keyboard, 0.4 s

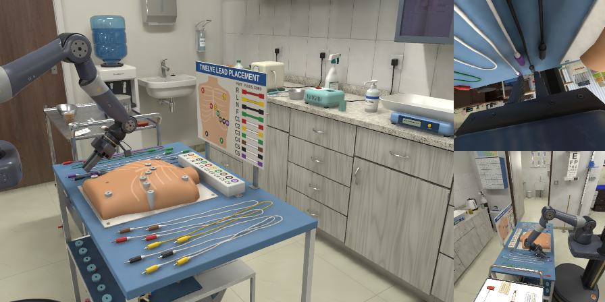R -531 524 1353, -62 66 -42, 56 0 -83, 21. Base. Camera 563, 0 32 95, 100 1 0

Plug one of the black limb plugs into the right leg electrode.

> a21 f27 s27 k2 j2
